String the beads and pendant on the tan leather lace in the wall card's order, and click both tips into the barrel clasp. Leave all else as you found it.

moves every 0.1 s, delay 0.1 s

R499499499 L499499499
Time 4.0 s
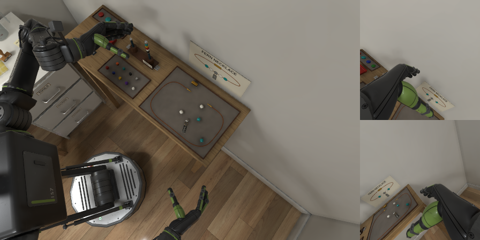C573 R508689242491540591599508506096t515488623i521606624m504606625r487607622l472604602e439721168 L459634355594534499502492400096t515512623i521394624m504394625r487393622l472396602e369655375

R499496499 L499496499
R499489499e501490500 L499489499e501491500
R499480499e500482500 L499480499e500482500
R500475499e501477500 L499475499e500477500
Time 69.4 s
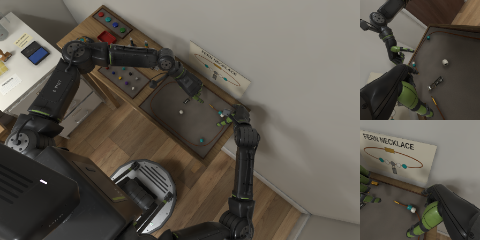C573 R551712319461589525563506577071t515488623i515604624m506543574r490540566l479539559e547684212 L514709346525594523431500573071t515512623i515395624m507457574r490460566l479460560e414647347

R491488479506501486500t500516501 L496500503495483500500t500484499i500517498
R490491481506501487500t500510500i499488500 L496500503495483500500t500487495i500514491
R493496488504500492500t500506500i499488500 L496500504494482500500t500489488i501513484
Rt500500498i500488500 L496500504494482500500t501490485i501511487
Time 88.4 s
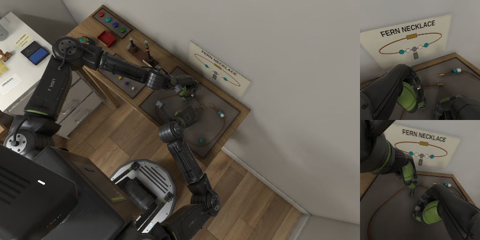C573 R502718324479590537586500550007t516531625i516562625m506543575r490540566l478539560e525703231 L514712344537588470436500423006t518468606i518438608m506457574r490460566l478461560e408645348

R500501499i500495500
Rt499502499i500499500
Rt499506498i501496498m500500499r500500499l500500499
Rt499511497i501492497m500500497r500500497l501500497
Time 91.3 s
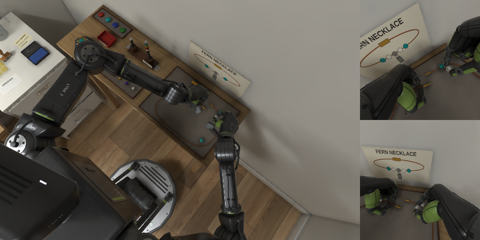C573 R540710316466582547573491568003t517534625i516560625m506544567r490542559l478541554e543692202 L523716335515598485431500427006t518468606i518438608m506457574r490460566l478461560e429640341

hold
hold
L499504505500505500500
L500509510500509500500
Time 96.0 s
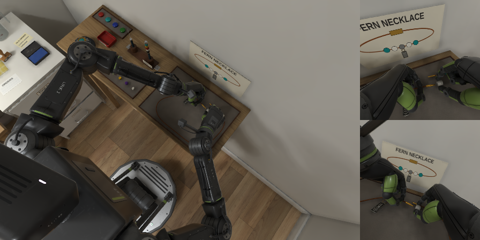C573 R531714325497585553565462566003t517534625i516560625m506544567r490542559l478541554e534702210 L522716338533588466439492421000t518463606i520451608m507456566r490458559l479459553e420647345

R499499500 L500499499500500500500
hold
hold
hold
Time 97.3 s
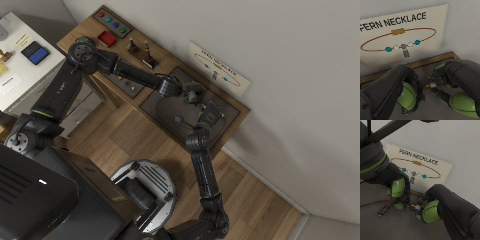C573 R528714329496585552565462566003t517534625i516560625m506544567r490542559l478541554e532703215 L523716338534588467441493419000t518463606i520451608m507456566r490458559l479459553e420647345

R493498506
R496499504
R498499501
hold
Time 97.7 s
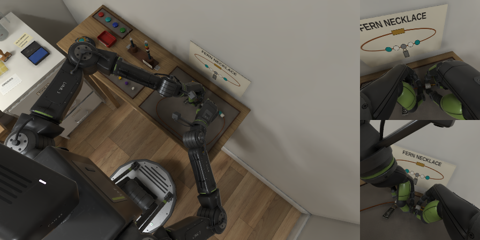C573 R525714331496585552565462566003t517534625i516560625m506544567r490542559l478541554e530703218 L523716338534588467441493419000t518463606i520451608m507456566r490458559l479459553e420647345

hold
hold
hold
R500499499
hold
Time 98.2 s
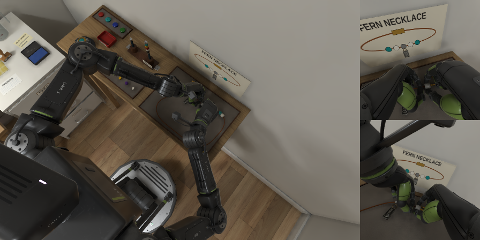C573 R525714331496585553565462566003t517534625i516560625m506544567r490542559l478541554e530703218 L523716338534588467441493419000t518463606i520451608m507456566r490458559l479459553e420647345

hold
hold
Lt500498499i500502498m500500501r500500501l500500501
Lt500501499i499496499m500500504r500500502l501501502
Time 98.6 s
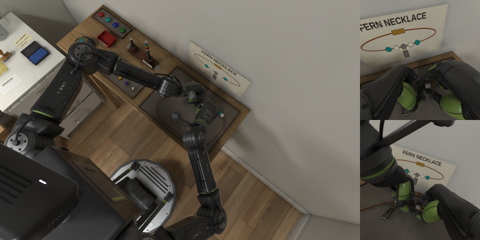C573 R525714331496585552565462566003t517534625i516560625m506544567r490542559l478541554e530703218 L523716338534588467441493419000t518463606i520450608m507456567r490458559l479459554e420647345

Lt500504500i499490500m500500505r499500504l501502503
Lt500505501i499488501l501502503
Lt500504501i499492501m500500502r500500502l500501503
Lm500500502r500500502
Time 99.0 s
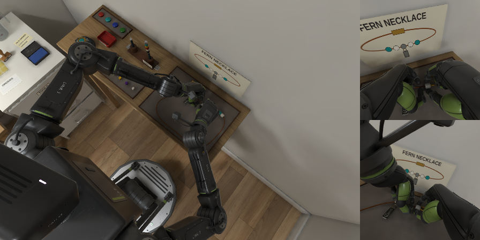C573 R525714331496585552565462566003t517534625i516560625m506544567r490542559l478541554e530703218 L523716338534588467441493419005t518467606i518439608m507456572r490458563l479462557e420647345

Lm500500503
Ll500500501
R499500500499497502500 L495495502r500501501
R498502502496492505500 L487488507l500499501
R498503504494489508500 L480485512r500501501e480488506
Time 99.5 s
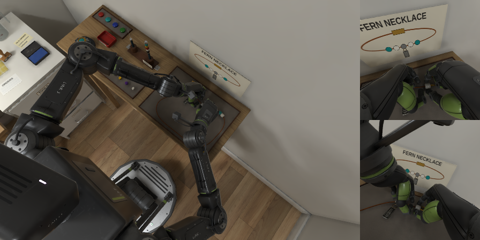C573 R525714331494585552564464567003t517534625i516560625m506544567r490542559l478541554e531703218 L522716338534588467441493419006t518468606i518438608m507456574r490459565l479462559e419647345

R497504504494489509500i500494498e516482505 L476489516e477489507
R494504505493490509500t500506498i500493498m500500499e512482508 L475494516e477494506
R491502508493491508500t500505498i500495498 L478495514e478497505
R487502511493494506500 L484497510e485498503
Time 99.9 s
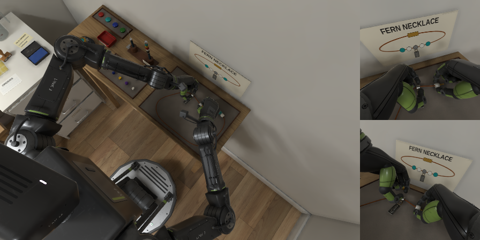C573 R523717333474588539556480581003t517534624i516560625m507544566r490542559l478541554e537695221 L512711345534588467441493419006t518468606i518438608m507456574r490460566l479461560e407643349

R485501512493497504500 Le493499501
R484501510494499503500m500500501
R486500508495499502500i500496499
R490498506496500501500
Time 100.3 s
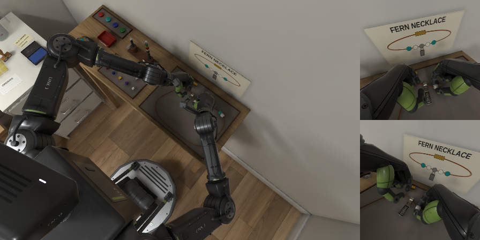C573 R517718338467590530553491584003t517534624i516560625m507544566r490542559l478541554e535694228 L509711347534588467441493419006t518468606i518438608m507456574r490460566l479461560e405643349

R496499502498500500500 L499499499
L499499499
R500499499
hold
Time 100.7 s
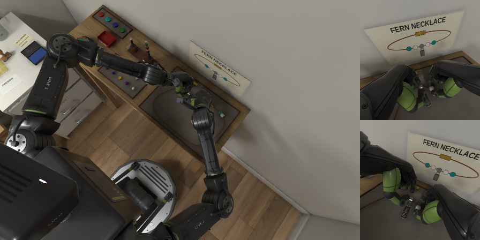C573 R515718339467590527553494585003t517534624i516560625m507544567r490542559l478541554e534693232 L509711347534588467441493419006t518468606i518438608m507456574r490460566l479461560e405642349

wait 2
L500499499
hold
L500499498
hold
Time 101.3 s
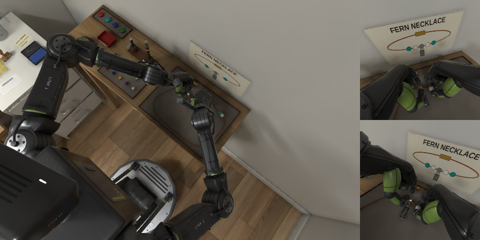C573 R515718339467590527553494585003t517534624i516560625m507544567r490542559l478541554e534693232 L509711347534588467441493419006t518468606i518438608m507456574r490460566l479461560e405642349

hold
Rt500503499i500496499
Rt500501500i500499500
Rt500499500i500501500
Rt500497500i500503500
Rt500495500i500505500
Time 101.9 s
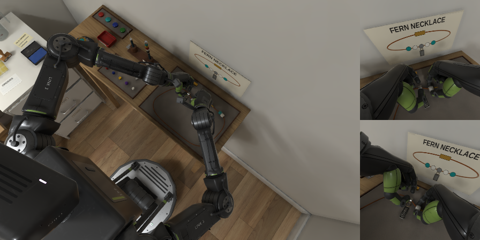C573 R515718339467590527553494585005t516533624i516562625m507544567r490542559l478541554e534693232 L509711347534588467441493419006t518468606i518438608m507456574r490460566l479461560e405642349

Rt499494500i499506500m500500502r500499503l500499502
Rr500499504l501498503
Rt499497500m500500502r500499504
R500497498m500500502r500499503l501499503
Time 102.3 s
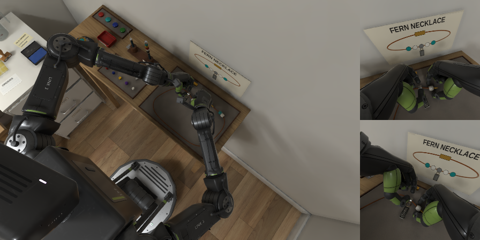C573 R515718339467590527553494585014t516527624i515567625m507544569r490541562l478540556e534693232 L509711347534588467441493419006t518468606i518438608m507456574r490460566l479461560e405642349

R500487495500502500500m500500502l500500502
R500477490500505500500m500500502r500500502
R501479481500510500500m500500502l500500501 L500498499
R501488471499514501500m499500502l500500501 L501498498
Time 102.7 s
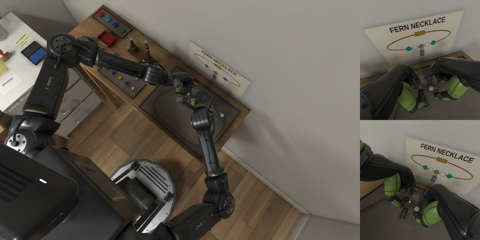C573 R515713338468590528556494583015t515526624i515568625m507544571r490540565l479539558e535692231 L509711347534588467441493419006t518468606i518438608m507456574r490460566l479461560e405642349

R502496466498516501500m499500502 L506499491504499504500
R502498466498517501500m500500502 L511501485509498509500
R503500467499517501500 L514501482511498511500
R503500467499517501500m500500501 L514501482511497511500e538489487
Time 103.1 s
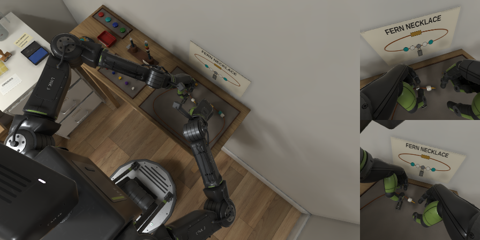C573 R516710323475590534575496566015t515526624i515568625m506543573r490541566l479539559e536696222 L512711343527593475443494418006t518468606i518438608m507456574r490460566l479461560e415640347

R502500467498517501500 L514502482511497510500e540490484
R501500467498517501500 L513504483511498510500e539493482
R501500467498517500500 L509508486509499508500
R501500468498517500500e498505492 L506509490506499506500
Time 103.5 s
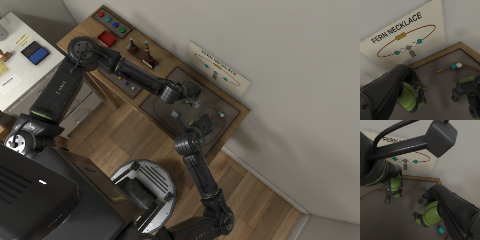C573 R518710311482591538588498548015t515526624i515568625m506543574r490541566l479539559e535698217 L517713337514598489447498416006t518468606i518438608m507456574r490460566l479461560e427637341

R501500468498517501500e498505493 L503506495503499503500
R501500469498517501500e496506494
R500500473498515500500e496505495
R499500478499512500500 L498499499
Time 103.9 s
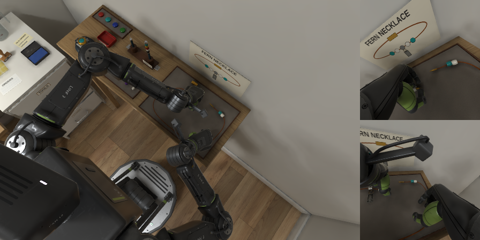C573 R519710297491591540597499524015t515526624i515568625m506543574r490541566l479539559e534701213 L519716335509599494448500415006t518468606i518438608m507456574r490460566l479461560e434638338

R500500487499507500500
hold
L499499500
hold
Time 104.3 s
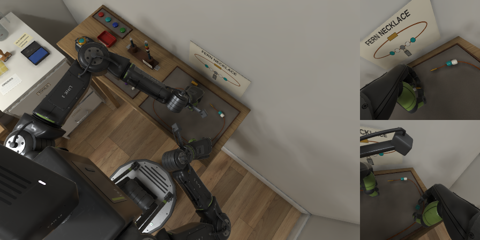C573 R520710291495592540599500513015t515526624i515568625m506543574r490541566l479539559e533702212 L519716335509599494448500415006t518468606i518438608m507456574r490460566l479461560e434638338

R498499500
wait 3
L499499500
R498499500
L498499500
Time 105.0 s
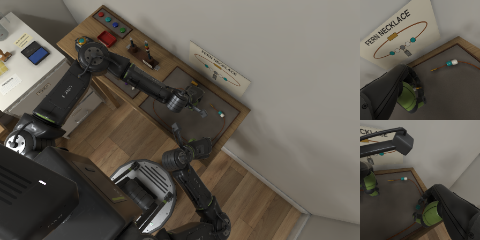C573 R520710291495592540599500513015t515526624i515568625m506543574r490541566l479539559e533702212 L519716335509599494448500415006t518468606i518438608m507456574r490460566l479461560e434638338

R499499500 L498499500
hold
hold
R501498501 L497494502499506499500
R502498501 L495491504499512499500
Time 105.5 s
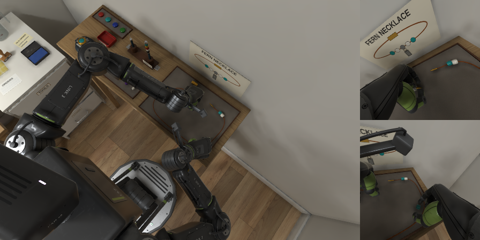C573 R520710292495592540599500513015t515526624i515568625m506543574r490541566l479539559e533702212 L519716335509599494447500415006t518468606i518438608m507456574r490460566l479461560e433638338

R501498501499501500500 L494493506498515499500
L493497506498517498500
R499499500500500500500 L493500507498518498500
L493501506498517498500e484500507
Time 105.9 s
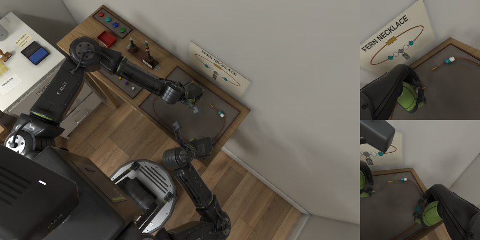C573 R521710292495592539599500512015t515526624i515568625m506543574r490541566l479539559e533702213 L516714338509599490428499430006t518468606i518438608m507456574r490460566l479461560e424638343

L494502506498517499500
L494501506498517499500
L494501506497517498500
L493501506498517498500
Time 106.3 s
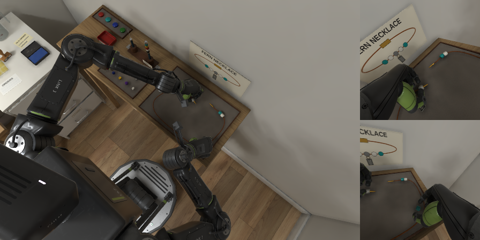C573 R521710292495592539599500512015t515526624i515568625m506543574r490541566l479539559e533702213 L514715340507599485415499448006t518468606i518438608m507456574r490460566l479461560e419638345

L494501506498517498500
L494501506498516498500
L496501503499511499500
hold
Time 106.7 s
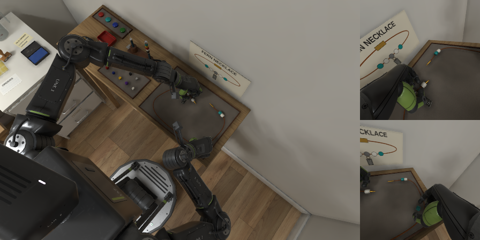C573 R521710292495592539599500512015t515526624i515568625m506543574r490541566l479539559e533702213 L512715343506598480405500470006t518468606i518438608m507456574r490460566l479461560e414642347

hold
hold
hold
hold
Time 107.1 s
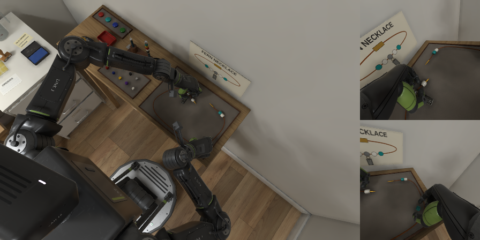C573 R521710292495592539599500512015t515526624i515568625m506543574r490541566l479539559e533702213 L511716343505598480403500474006t518468606i518438608m507456574r490460566l479461560e414643347

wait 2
R505505499500498500500 L504503501500498500500
R510512499500497500500 L508508503500497500500
R510516498500497500500 L507512503500497500500e510506497
R506515499 L504511502e509503497
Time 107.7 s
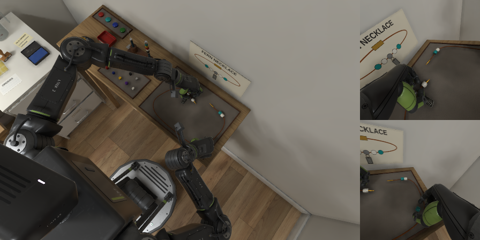C573 R523713292494592539599500515015t515526624i515568625m506543574r490541566l479539559e534702209 L513718344506598480404500472006t518468606i518438608m507456574r490460566l479461560e416644346

R502512499 L501508501e505504499
R499508499 L499506500501499500500e502507500
Le501504500
L498502499500500500500
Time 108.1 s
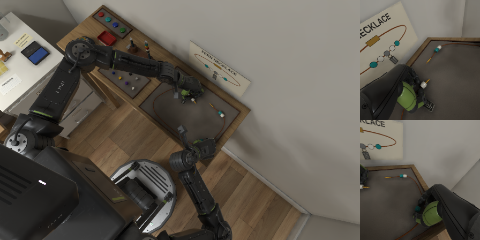C573 R524718292494592539599500516015t515526624i515568625m506543574r490541566l479539559e533703205 L515721345506598481405500470005t518468606i518438608m507456574r490460566l479461560e418646346

hold
Ri500499500 Lt500501501
Rt499503500i500496500 Lt499496500i500505500
Lt500496500
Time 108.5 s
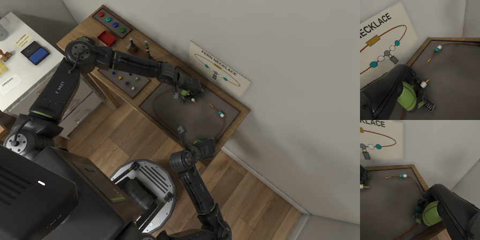C573 R524718292494592539599500516014t516526624i515568625m506543574r490541566l479539559e533702205 L515721345506598480405500470005t518467606i518439608m507456574r490460566l479461560e418646346

Rt499504500i500495500 Lt500496500i501505500
Rt499504500i500495500 Li500505500
Rt500505500i501495500
R500502500t500505500i501495500 Lt500498500i501504500
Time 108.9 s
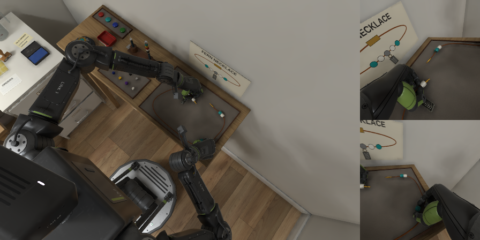C573 R524718292494592539599500516010t515528624i515563625m506543574r490541566l479539559e533702205 L515721345507598480405500470000t518463606i519444608m507456574r490460566l479461560e418646346

Rt499500500i500495500 Lt500498500i500499500
Ri500495500 Lt500497500i500499500
Rt499503499i500499499 Lt500497500
Rt500508498i501496498m500500499r500500499l500500499 Lt500497501
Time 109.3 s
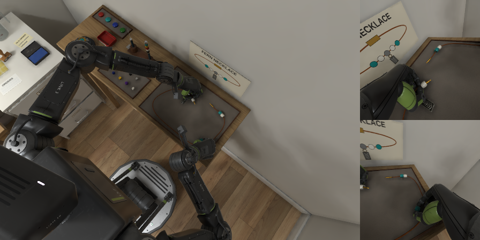C573 R524718292494592539599500516006t516530625i516558626m506543574r490541566l479539559e533702205 L515722345507598480405500470000t518462606i519446607m507456574r490460566l479461560e418646346

Rt500512497i501492497m500500497r500500497l501500498 Lt500497501
Rt500514497i501490497l501501497 Lt500497501
Rt500512497i502490497m500500497r499500497 Lt500497500
Rm500500497r499500497l501500497 Lt500497500
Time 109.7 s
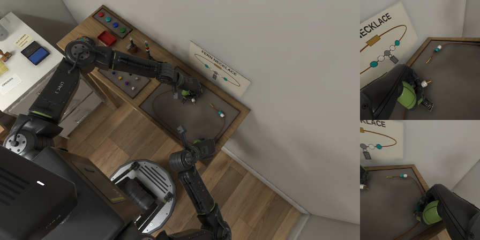C573 R524718292494592539599500516004t516532624i516557625m506544572r491541563l479539557e533703205 L514721345507598480405500470000t518459606i519445608m507456574r490460566l479461560e418646346

Ri502490496m500500497r500500497l500500498 Lt500496500
Rm500500497r500500497l500500498
Rm500500497r500501497l500500498
Lt500500499i500502499
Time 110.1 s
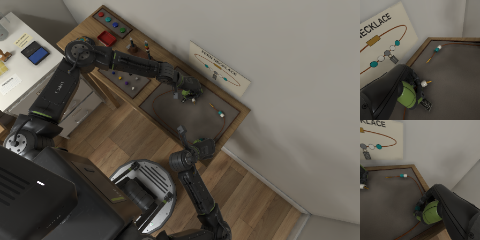C573 R524718292494592539599500516004t516532624i517557625m506544568r490541560l479540554e533702205 L514721345507598480405500470000t518457606i519444608m507456574r490460566l479461560e418646346

Rm500500497r500501498l500501498 Lt500498498i501504498m500500498r500500499l500500498
Lt500495497i501506497m500500497r500500497l501500497
Lm500500497
Rm500501498r500501499l500501499 L499501499m500500497r500500497l501499497
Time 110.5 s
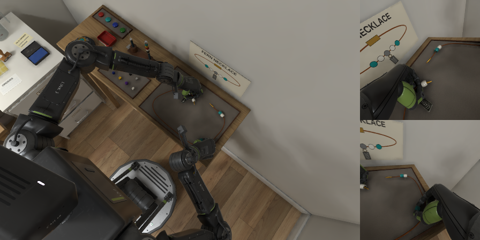C573 R524718292493592539599500516004t516532624i517557625m506544565r490542557l478540552e533702205 L515722345507598480405500470000t518457605i519446607m507456573r490460564l479461558e418646346

R500499499 L500500499500499500500m500500497r500500497
R500488501500499499500 L502496498497495499500m500500497l500500498
R501477506501496498500 L504491496494491498500m500500497r500500497l500500498
R502478514502491495500t501508498i501493498r499501499 L506489494491487498500t501496498m500500497l500500498e502492499
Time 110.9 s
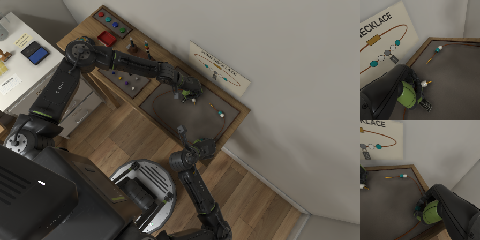C573 R524716292494592539599500517004t515532624i517557625m506545563r490542556l478541551e534702206 L515721344508597479406500467000t518457605i519446607m507456569r490460561l479460555e418646346

R503486522502487492500t501505499i500496499m500500501r499500500l501500501 L506491493490485498500t500498499i500502499m500500497r500499497l500499498e505492498
R504494526503485491500m500499502r500500502 L507493492490485497500i500502500r500499499e505494498
R504500526503484492500m500499503r500499502l501499502 L506495492491485497500t500499499r500498500l500499500
R505500526503484491500t501507498i501493498e508491501 L507492493491485497500m500500501l500500501
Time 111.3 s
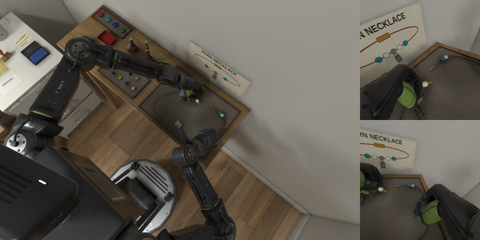C573 R526711301496591540594490533005t516532624i516558625m506545564r490542557l478541552e537698210 L518718342517593468414497448000t518457606i519446607m507456565r490459558l478459552e419643345

R505501526503485491500t501508498i501492498m500501500e507491502 L506494493491486498500t500498499r500499501
R505501526503485492500t501509498i501491497m500501498r500501499l500501499 L504496496494491499500
R505500526503484492500t501510497i502490496r500501498 L501498498
R505501526503484491500t501511497i502489496
